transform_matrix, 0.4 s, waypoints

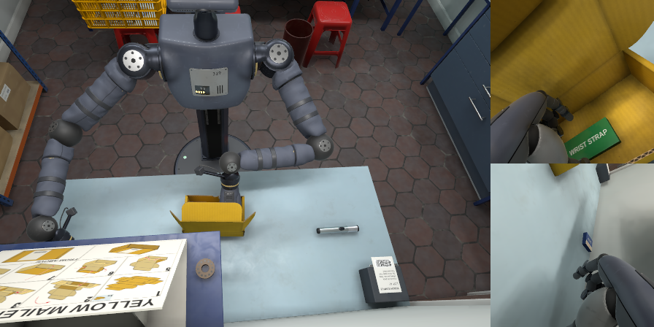R 653 -404 66, 49 -10 -87, 19 98 0, 57, tips 15 -3 125, 15 95 126, 6 43 74, -10 40 66, -21 39 60. L 484 29 60, 0 0 -100, -100 8 0, 39, tips 15 -10 124, 15 -84 126, 7 -43 74, -10 -41 65, -21 -39 59. Base. Camera 799 12 1071, -45 10 -89, 9 99 6
right matrix: -0.850 0.191 0.492 0.653 0.166 0.982 -0.095 -0.404 -0.501 0.001 -0.866 0.066; gripper: 0.057; thumb: 0.015 -0.003 0.125; index: 0.015 0.095 0.126; middle: 0.006 0.043 0.074; ring: -0.010 0.040 0.066; little: -0.021 0.039 0.060
left matrix: -0.082 -0.997 0.002 0.484 -0.997 0.082 0.000 0.029 0.000 -0.002 -1.000 0.060; gripper: 0.039; thumb: 0.015 -0.010 0.124; index: 0.015 -0.084 0.126; middle: 0.007 -0.043 0.074; ring: -0.010 -0.041 0.065; little: -0.021 -0.039 0.059
base: 0.000 0.000 0.000

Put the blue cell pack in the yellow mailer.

right index: 0.015 0.096 0.126; middle: 0.006 0.043 0.075
left matrix: -0.118 -0.993 0.022 0.466 -0.993 0.117 -0.034 0.071 0.031 -0.026 -0.999 0.106; thumb: 0.015 -0.009 0.124; middle: 0.006 -0.043 0.075; ring: -0.010 -0.040 0.066; little: -0.021 -0.039 0.058
